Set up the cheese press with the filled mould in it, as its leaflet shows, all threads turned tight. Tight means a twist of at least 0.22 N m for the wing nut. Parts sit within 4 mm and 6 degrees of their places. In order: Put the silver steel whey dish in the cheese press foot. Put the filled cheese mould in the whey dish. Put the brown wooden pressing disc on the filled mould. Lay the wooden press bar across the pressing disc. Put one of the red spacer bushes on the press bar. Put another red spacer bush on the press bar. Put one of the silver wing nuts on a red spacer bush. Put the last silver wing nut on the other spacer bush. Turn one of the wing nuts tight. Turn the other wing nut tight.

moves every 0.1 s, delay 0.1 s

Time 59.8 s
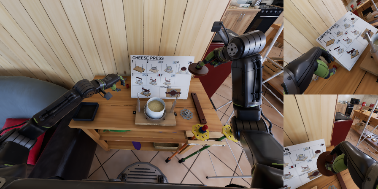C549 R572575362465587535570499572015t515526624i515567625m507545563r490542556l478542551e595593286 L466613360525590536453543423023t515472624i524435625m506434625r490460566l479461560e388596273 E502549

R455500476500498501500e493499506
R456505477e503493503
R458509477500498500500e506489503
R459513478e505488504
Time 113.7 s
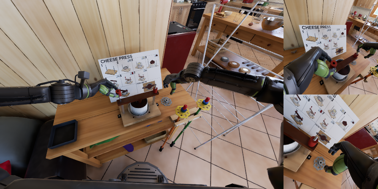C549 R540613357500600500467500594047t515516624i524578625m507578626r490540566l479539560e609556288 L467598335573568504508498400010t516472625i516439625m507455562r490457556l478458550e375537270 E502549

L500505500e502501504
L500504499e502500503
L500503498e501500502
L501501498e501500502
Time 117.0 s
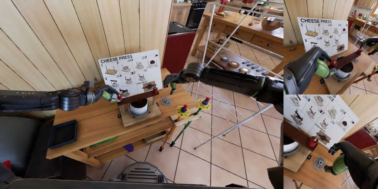C549 R540613357500600500467500594047t515516624i524578625m507578626r490540566l479539560e609556288 L467608335573568504508498400010t516471624i516439626m507455562r490457556l478458550e376540274 E502549

hold
L500500499
hold
hold
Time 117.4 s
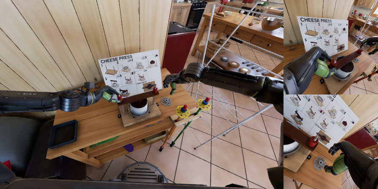C549 R540614357500600500467500594047t515516624i524578625m507578626r490540566l479539560e609556288 L467609335573568504508498400010t516472624i516439626m507455562r490457556l478458550e376541274 E502549

L500503499e503499504
L500507499e504499506
L501508499e503499506
L500506499e503499505
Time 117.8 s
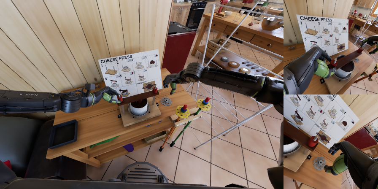C549 R540613357500600500467500594047t515516624i524578625m507578626r490540566l479539560e609556288 L467612335573568504508498400010t516471624i516439626m507455562r490457556l478458550e377541276 E502549

L500502499500500501500e503498504
hold
hold
hold
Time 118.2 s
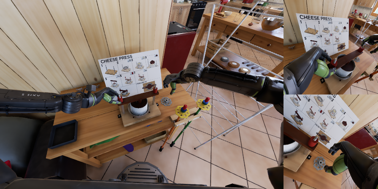C549 R540613357500600500467500594047t515516624i524578625m507578626r490540566l479539560e609556288 L467613335573569504508498400010t516472624i516439626m507455562r490457556l478458550e377540277 E502549

Lt500493498i501508498
L500499499t499500500i500500501
Lt500502500i500498500
Lt500504500i500496499
L500495499t500510500i500488499m500500502r500501502l500501501
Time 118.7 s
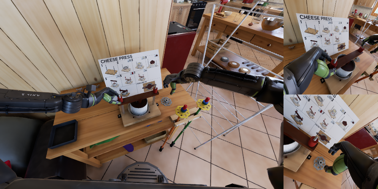C549 R540614357500600500467500594047t515516624i524578625m507578626r490540566l479539560e609556288 L467613335573569504508498400014t516474624i516437626m507455562r490457556l478458550e378540277 E502549

L500491499t499510500i499488499m500503504r500504504l501502505
L501486499t499504500i499492500m500502507r500501505l500502504
L501483498i499498500m500502508r500501503l501502506
L501482498r500499504
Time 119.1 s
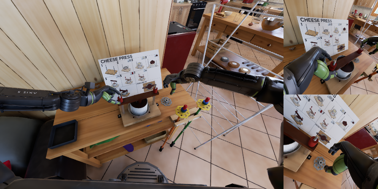C549 R540613357500600500467500594047t515516624i524578625m507578626r490540566l479539560e609556288 L467608335573569504508498400025t515481624i515425625m507457569r490459560l478460555e378536275 E502549

L501482499i500501500m499499505l501501504
L500486499r500499503
L500490499r500500502
L500494499m500500501
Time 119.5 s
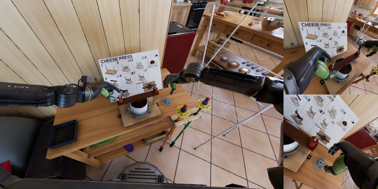C549 R540613357500600500467500594047t515516624i524578625m507578626r490540566l479539560e609556288 L467602335572569504508498400025t515481624i515426626m506456574r490458564l479461559e378531274 E502549

Lr500501501
Lr500501501
hold
Lr500501501
Le498506499
Le494513497
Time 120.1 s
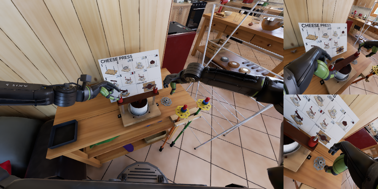C549 R540613357500600500467500594047t515516624i524578625m507578626r490540566l479539560e609556288 L467601335573569504508498400024t515481624i515426626m506457574r490460566l479461559e378531273 E502549

Le493516496
L501498499e493517496
Le493518496
Le494517496
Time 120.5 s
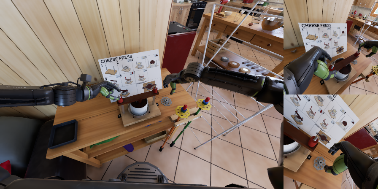C549 R540613357500600500467500594047t515516624i524578625m507578626r490540566l479539560e609556288 L467601335572569504508498400024t515481624i515426626m506457574r490460566l479461559e375538271 E502549

L500499499
hold
hold
hold
